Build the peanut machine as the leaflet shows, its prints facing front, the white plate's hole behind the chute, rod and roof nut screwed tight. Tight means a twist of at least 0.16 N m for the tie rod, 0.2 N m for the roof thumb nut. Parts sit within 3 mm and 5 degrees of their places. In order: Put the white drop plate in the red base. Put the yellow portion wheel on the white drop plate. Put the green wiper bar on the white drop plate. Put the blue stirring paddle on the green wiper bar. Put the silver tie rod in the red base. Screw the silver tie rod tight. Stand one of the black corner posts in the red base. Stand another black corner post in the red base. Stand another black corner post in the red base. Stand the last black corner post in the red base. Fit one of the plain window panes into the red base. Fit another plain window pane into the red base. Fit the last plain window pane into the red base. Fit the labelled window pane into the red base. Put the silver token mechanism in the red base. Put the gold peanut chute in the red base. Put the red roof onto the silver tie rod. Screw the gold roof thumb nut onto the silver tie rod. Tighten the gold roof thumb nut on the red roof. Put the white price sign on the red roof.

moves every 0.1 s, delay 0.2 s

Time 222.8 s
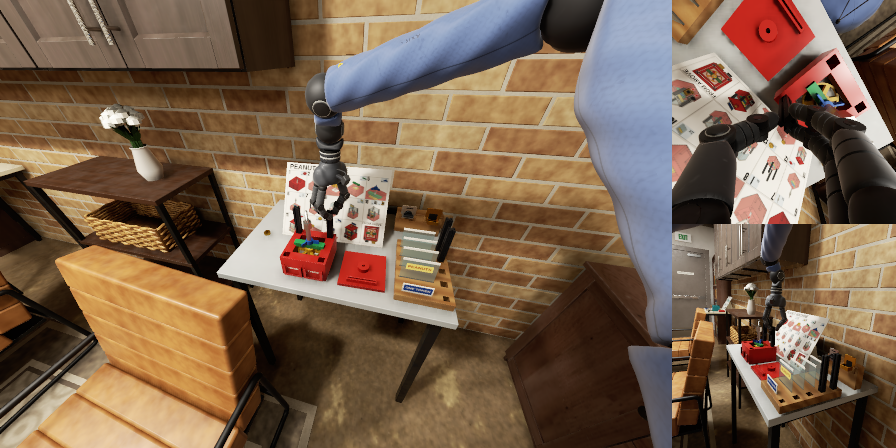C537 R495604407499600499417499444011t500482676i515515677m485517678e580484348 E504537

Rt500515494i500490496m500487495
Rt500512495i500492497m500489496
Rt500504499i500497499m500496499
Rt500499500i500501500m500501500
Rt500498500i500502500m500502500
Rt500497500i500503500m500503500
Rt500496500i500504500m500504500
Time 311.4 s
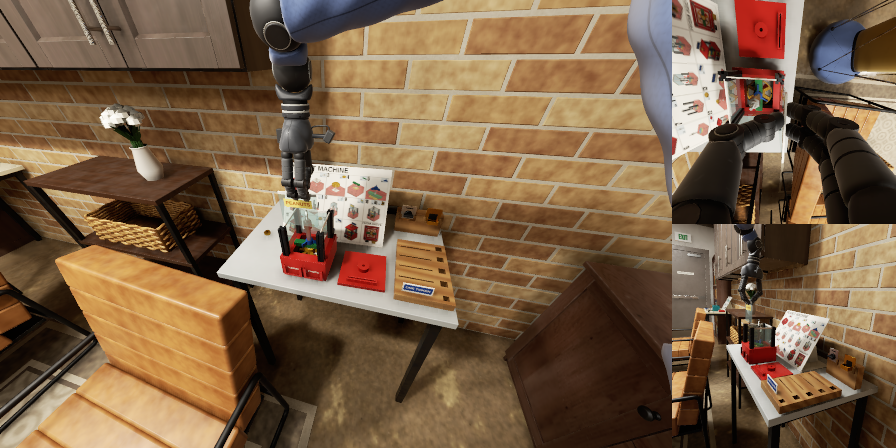C537 R477572380498600492479492403000t500490676i515510678m485510678e573465336 E504537

hold
hold
hold
hold
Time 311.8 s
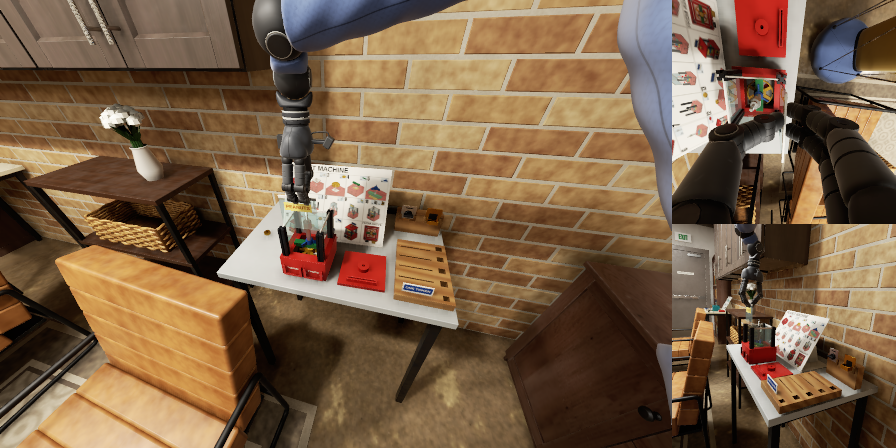C537 R477574380498600492479492403000t500490676i515510678m485510678e573466336 E504537

R499501501
R499502501499501500500
R499503501
R499503501499501500500
hold
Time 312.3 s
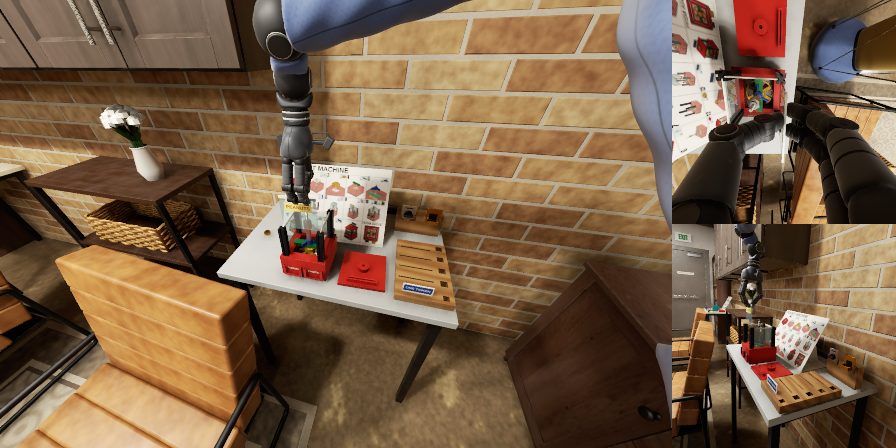C537 R477574380498600492478491403000t500490676i515510678m485510678e573466337 E504537

R498502501
hold
hold
hold
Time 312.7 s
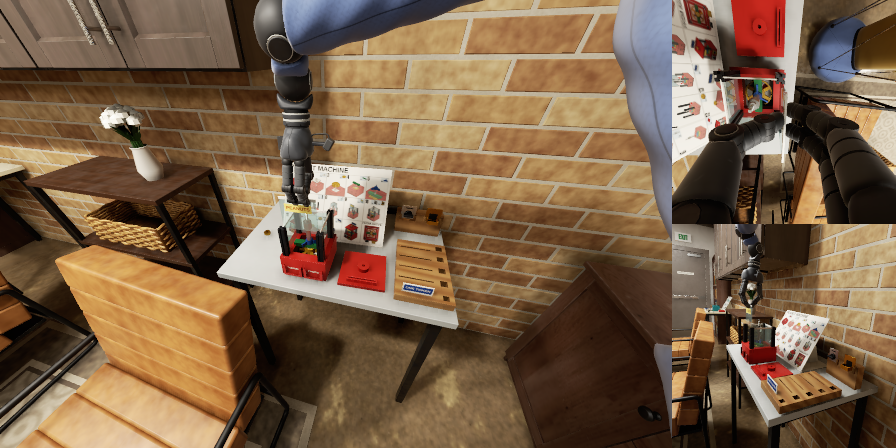C537 R477575380498600491477491403000t500490676i515510678m485510678e573467337 E504537

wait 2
R500502500499500501500
R500504500
R500505501
R499505501
R499505501
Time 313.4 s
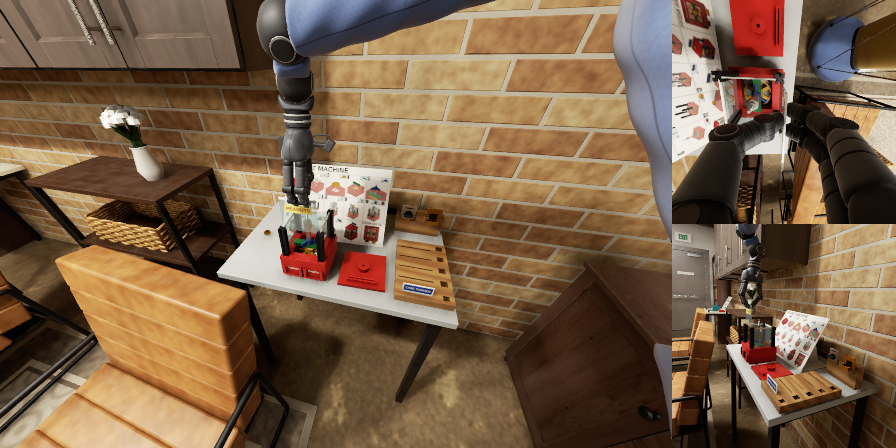C537 R477576379497599490477490403000t500490676i515510678m485510678e574468338 E504537

R499506501
R500506501
R500506501
hold
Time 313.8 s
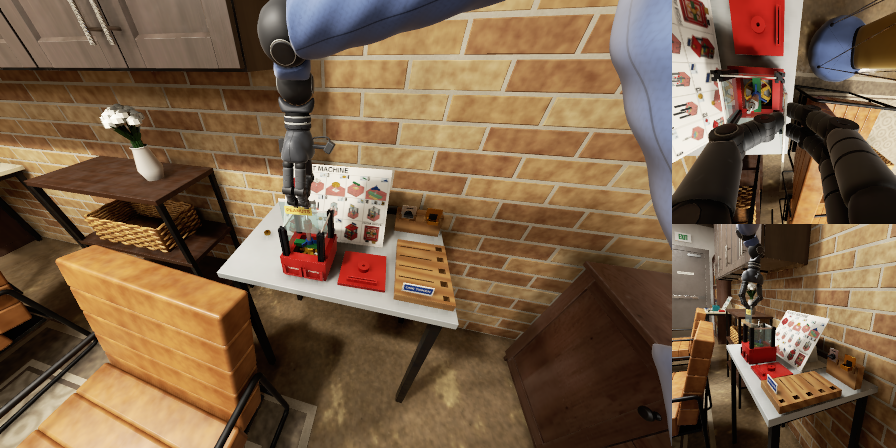C537 R477576380497599490477490403000t500491676i515509677m485510678e575468339 E504537

hold
R500504501
R500502501
R500501501
R500500501t500519490i500484493m500483492e508497496
R500499501
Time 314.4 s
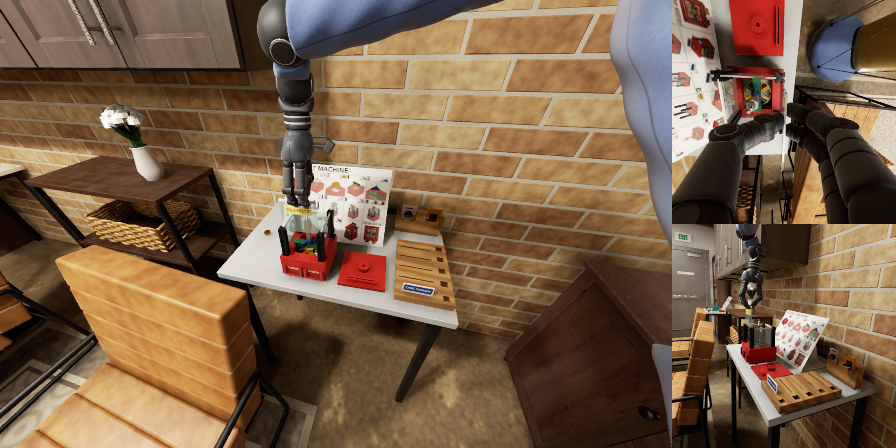C537 R477576380497599490477490403000t500491676i515509678m485510678e574468338 E504537

R499498501
hold
hold
hold
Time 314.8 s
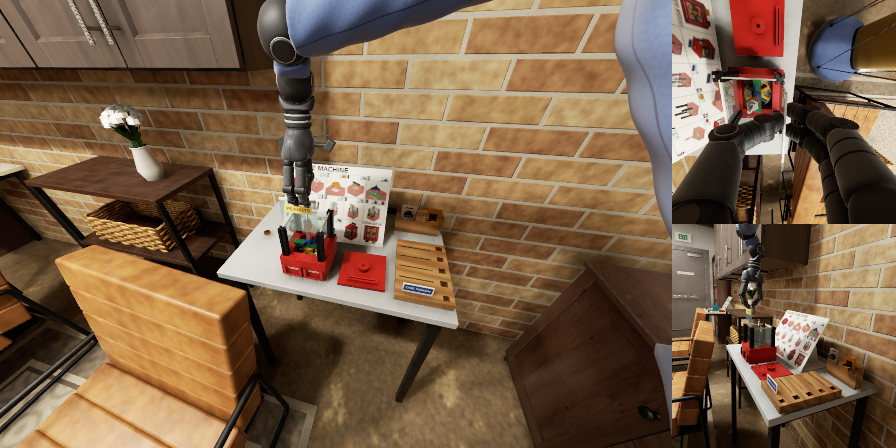C537 R477575380497599490477490403000t500490676i515510678m485510678e574467337 E504537

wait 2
R499501500
R498503500500501499500
R498504501
R498504501
R499504501
R500506501
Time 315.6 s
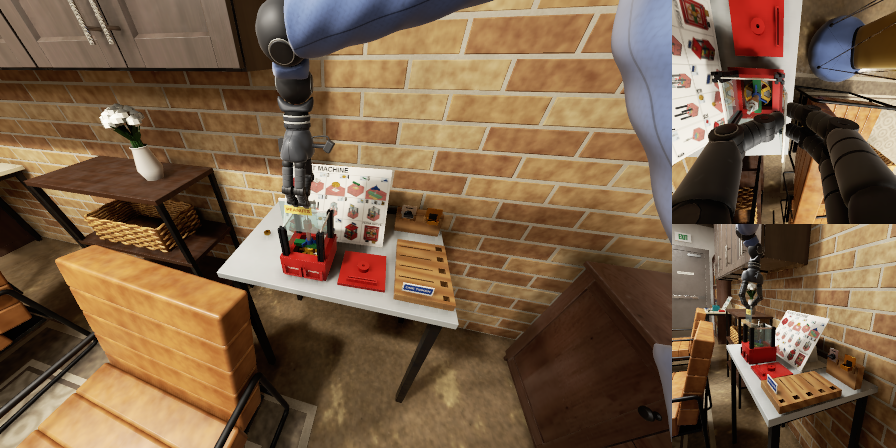C537 R477576380497599490476490403000t500490676i515510678m485510678e573467338 E504537

hold
hold
R500503501
R499502501
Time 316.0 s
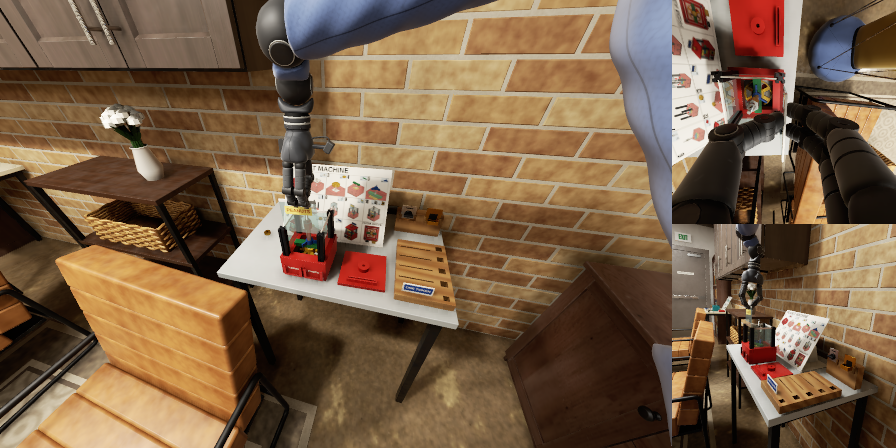C537 R477576380497600490476490403000t500491676i515509677m485510678e574468338 E504537

R499501501
R499499500
R499498500
R499498501
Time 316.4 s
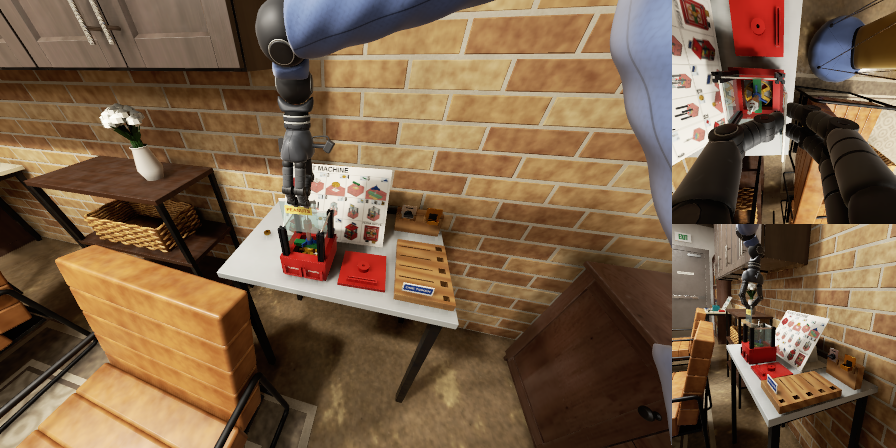C537 R477576380497599490476490403000t500490676i515510678m485510678e573467338 E504537

hold
R499500501
hold
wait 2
R499502501501499500500
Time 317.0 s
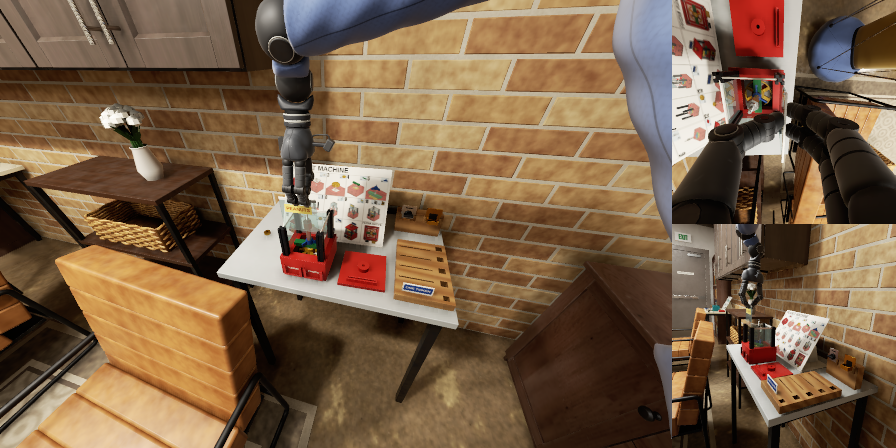C537 R477575380497599490476490403000t500490676i515510678m485510678e574467337 E504537

R499503501
R499504501
R498504501
R499504501
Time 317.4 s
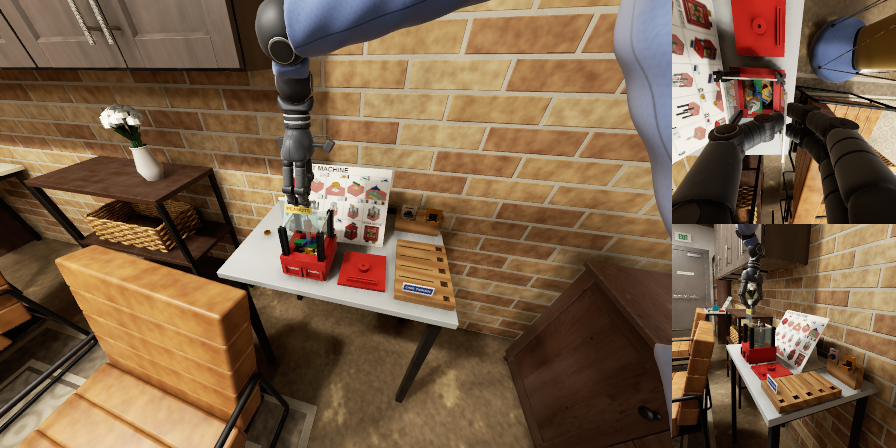C537 R477576380497600491477491403000t500490676i515510678m485510678e574467338 E504537

R499504501
R499503501
hold
hold
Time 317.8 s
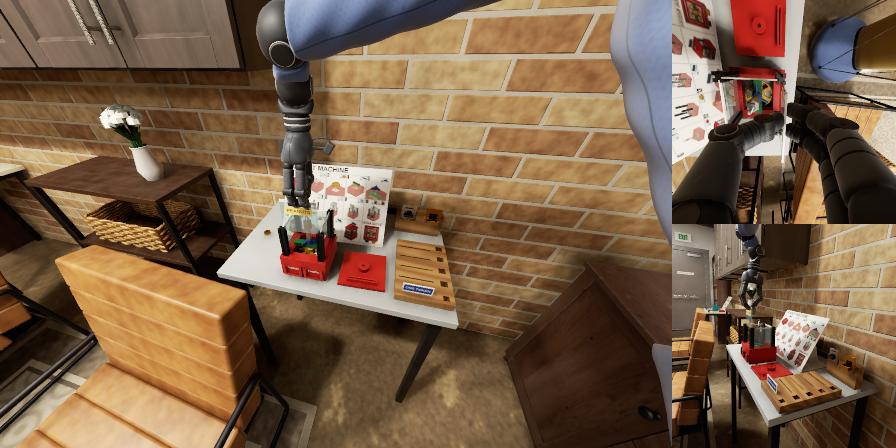C537 R477577380497600491477491403000t500490676i515510678m485510678e574468338 E504537

R499510500t500517492i500486494m500485493
R499520500t500513494i500489495m500488494
R499524501t500510496i500491497m500490496
R498523502t500508497i500492497m500491497e508510507
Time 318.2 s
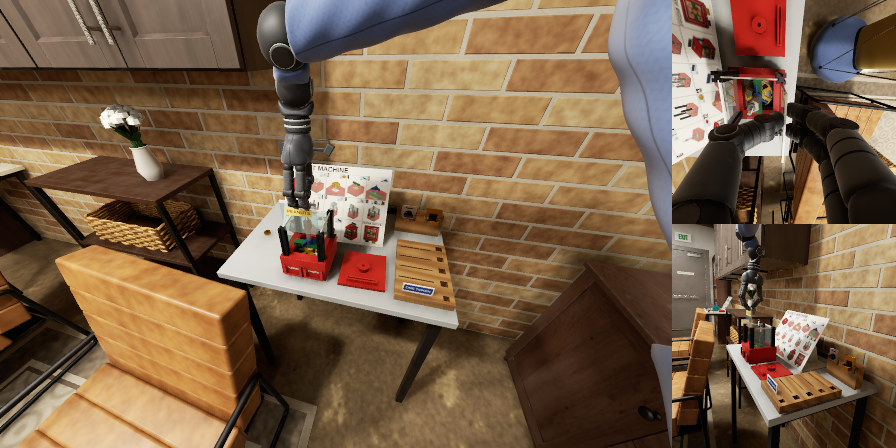C537 R477580380497600491477491403000t500490676i515510678m485510678e574470340 E504537

R498524501t500507497i500493497m500492497e508510507
R498524500t500507497i500494497m500493497e509512507
R499524500t500506498i500494498e509513507
R499524501t500506498i500495498m500494498e509513507
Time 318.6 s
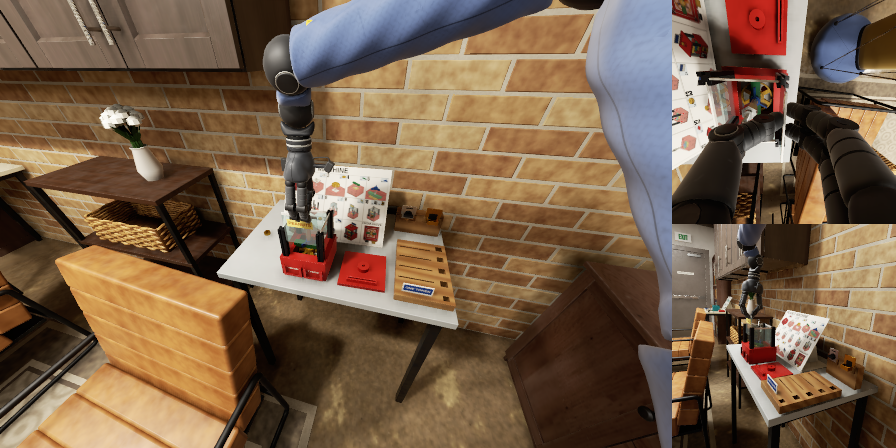C537 R477592380497600491477491403000t500489677i515510678m485510678e574476344 E504537

R499520501t500505498m500495498e509511506
R499516500e509508504
R499512500i500495498
R499509500
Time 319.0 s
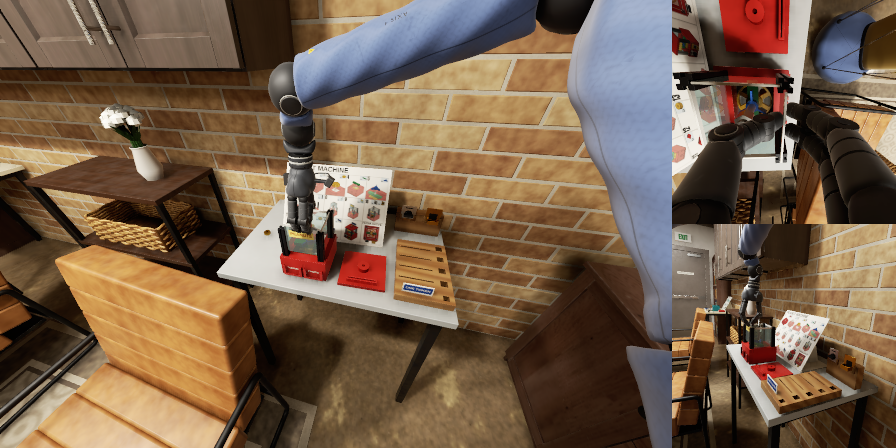C537 R477601380497600491477491403000t500489677i515510678m485510678e574480347 E504537

R499505501
hold
hold
Rt500505498
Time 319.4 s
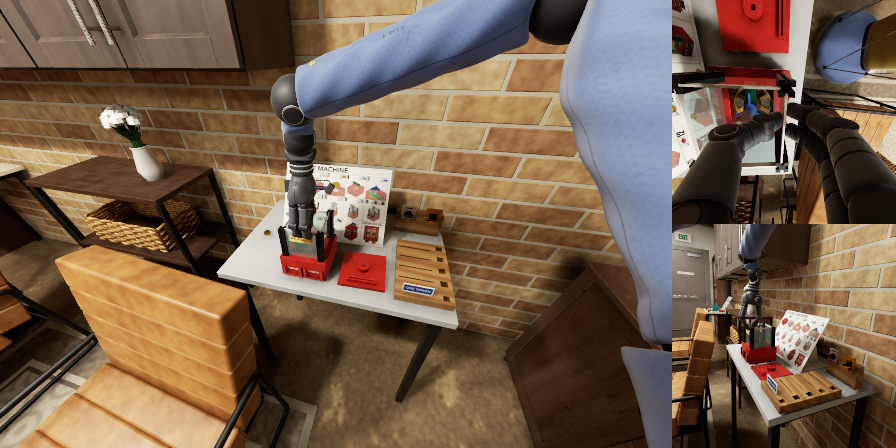C537 R477603380497600491477491403000t500489677i515510678m485510678e574482348 E504537

Rt500504499i500497499m500497499
Rt500501500i500499500m500499500
Rt500499500i500501500m500501500
Rt500498500i500502500m500502500
Rt500497500i500503500m500503500
Rt500496500i500504500m500504500
R499499500t500496500
R499488500
R502478502500501500500
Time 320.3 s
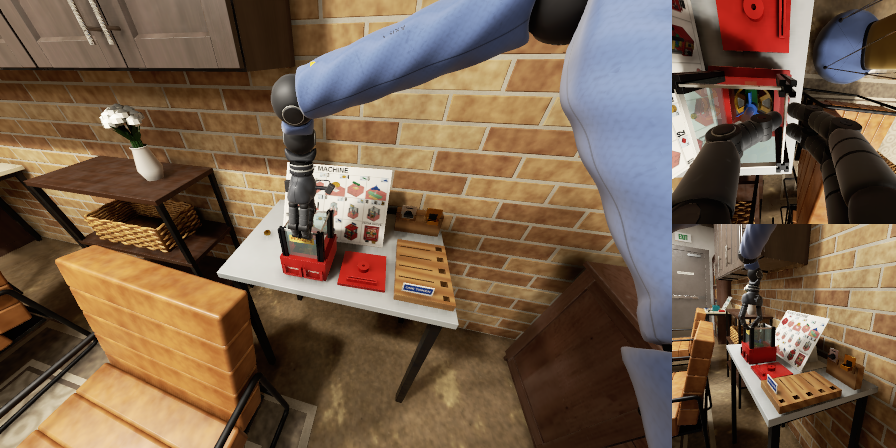C537 R477603380497600491477491403007t500485677i515514679m485514678e574482348 E504537

R515476509501507501500
R530481517502513501500t500500499
R540487521502516502500e547499488
R541494523502517502500e548502488
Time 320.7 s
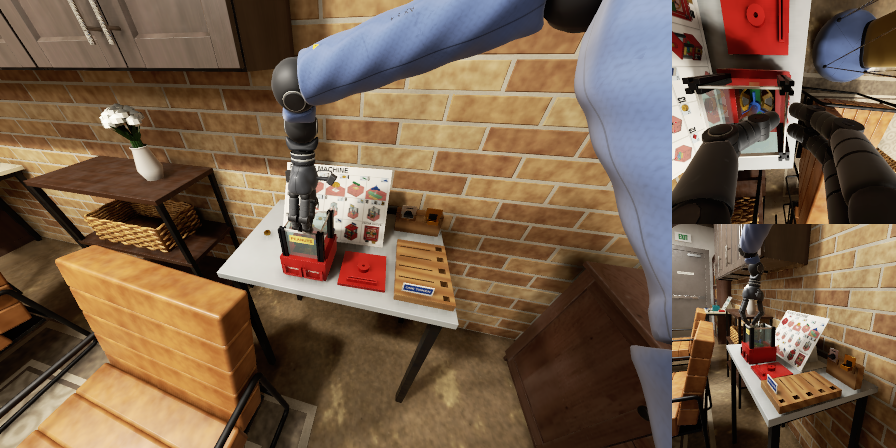C537 R482594382496600493470492405010t500483677i515516679m485516678e582478344 E504537

R541500523503518501500e546507490
R540504523503518501500e544509490
R541507523503517501500
R542509523503517500500
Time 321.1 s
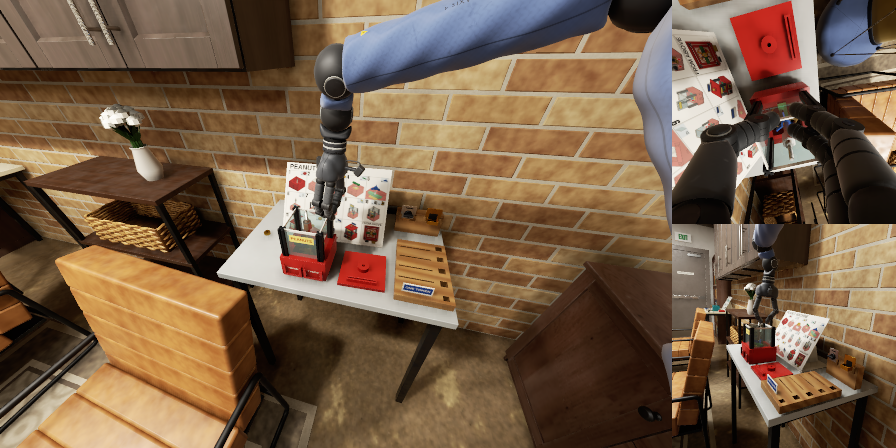C537 R502593393491600499444494418010t500483676i515516679m485516678e599480340 E504537

R542511523503517500500
R542513523503517500500e537513490
R542514523504518500500e535512489
R542513523504518500500e533513489
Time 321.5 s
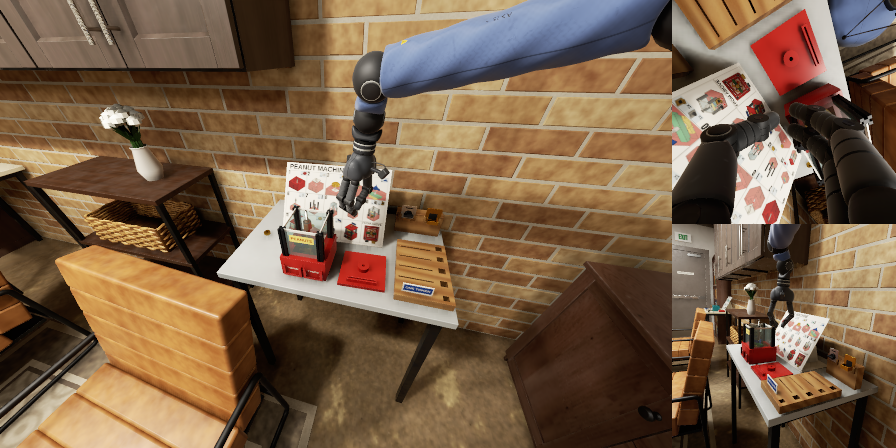C537 R521597404490599505424496435010t500483676i515516679m485516678e613486338 E504537

R542513523504517499500
R542514523503517499500
R541513523503517499500
R541513523504517498500e523512492
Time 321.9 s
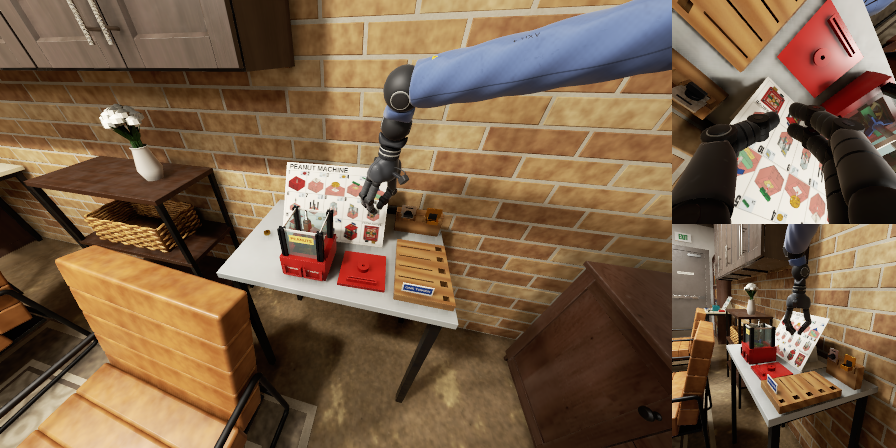C537 R540603415493599512410498457010t500483676i515516679m485516678e624492335 E504537

R539512522504517498500e520510492
R537511521503516499500e518511494
R532511518503514498500
R527509515503512498500
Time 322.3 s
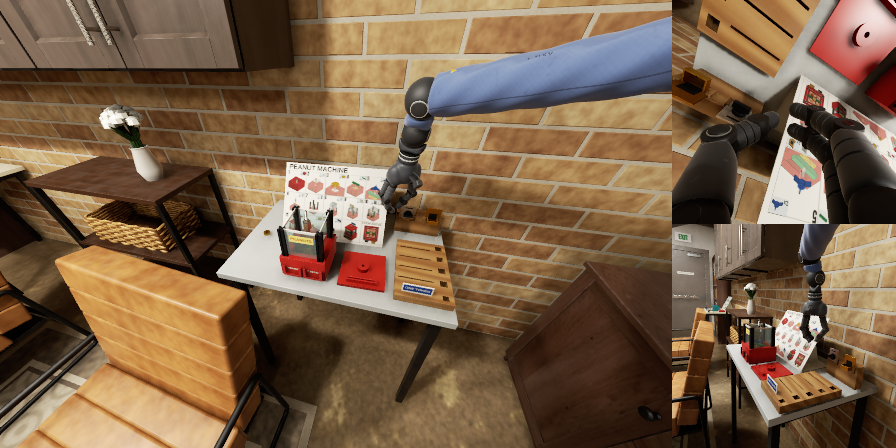C537 R556608424497598517402501479010t500483676i515516679m485516678e630497334 E504537

R519507511502509499500
R513504508502506499500
R506502504
hold
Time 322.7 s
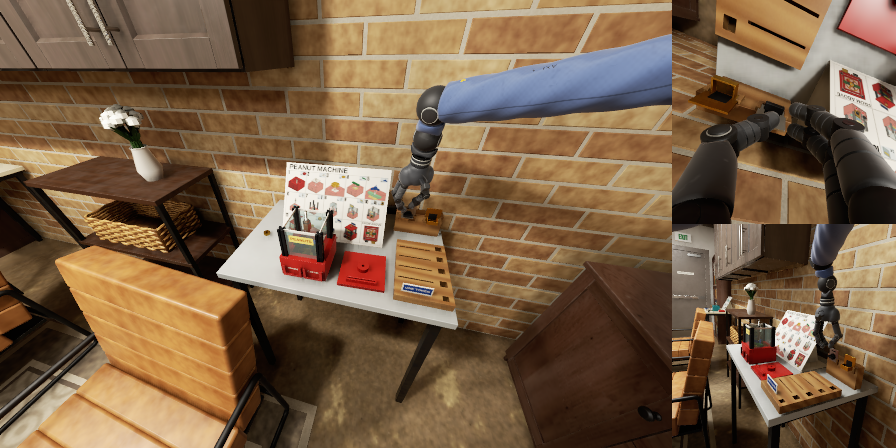C537 R567612430501598520400502495010t500483676i515516679m485516678e632500334 E504537

hold
hold
hold
hold
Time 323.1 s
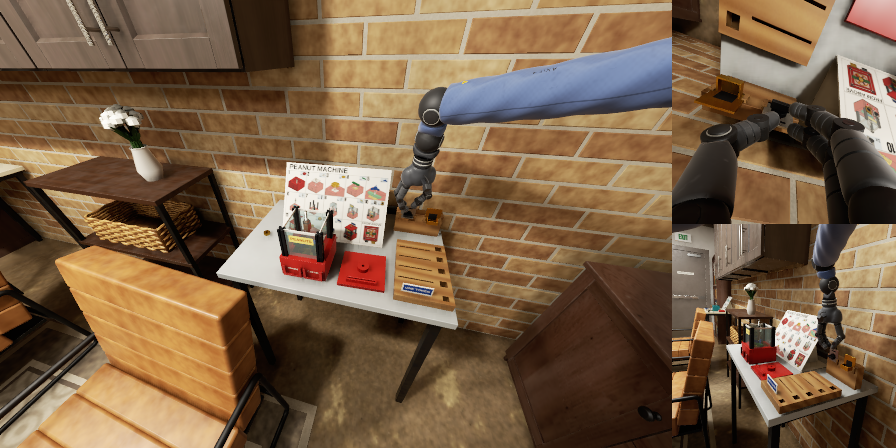C537 R568612430502598521400503497010t500483676i515516679m485516678e633500334 E504537

hold
hold
R499499499
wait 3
R501510500t500492500i500508499m500508499
R503519501t500484500i500517499m500517499
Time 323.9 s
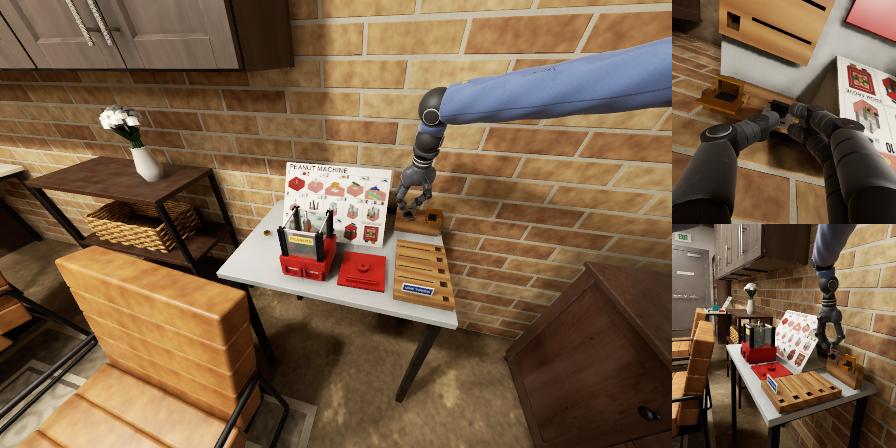C537 R568612430502598521400503497010t500483676i515516679m485516678e633500334 E504537

R503523501t500485500m500516500e508512500
R502521501i500510500e507510499
R501518500
R499514499m500501500
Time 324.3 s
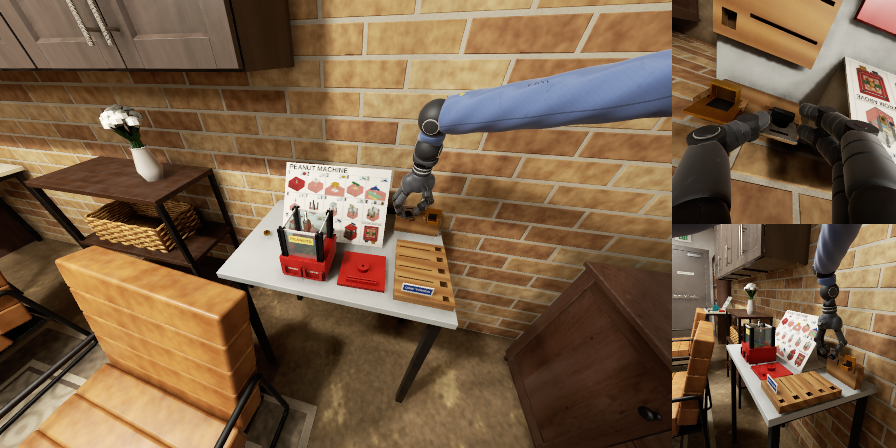C537 R570621431502598521400503497042t500467676i515531678m485531678e633504335 E504537

R499508499
hold
hold
hold
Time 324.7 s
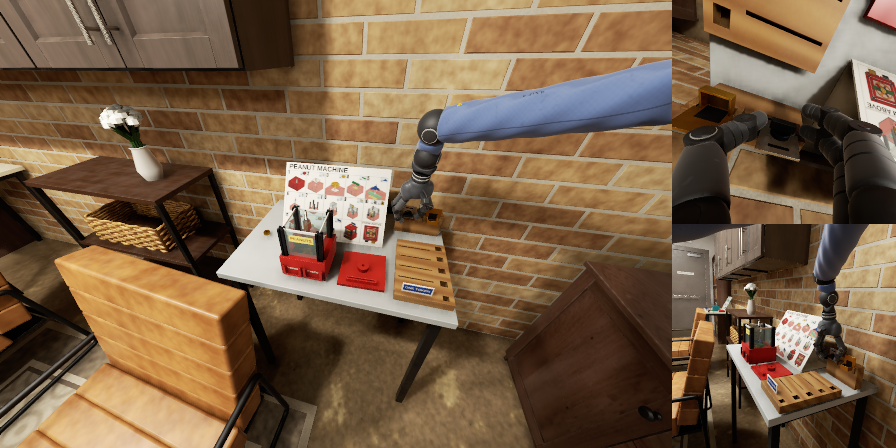C537 R570625430502598521400503497043t500466676i515532678m485532678e634506336 E504537

Rt500508502m500494502
R499500500t500509501m500493501
Rt500510500m500492500
Rt500512498m500490498
Rt500513498m500489498
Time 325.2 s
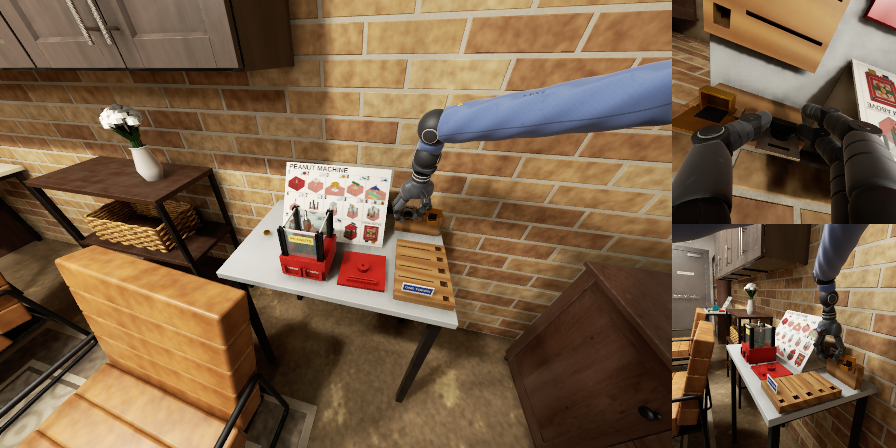C537 R570625430502598521400503497032t500475678i515532678m485527679e634506336 E504537

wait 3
Rm500488497
hold
hold
R499500500
R500497500
R500488500
R499479500
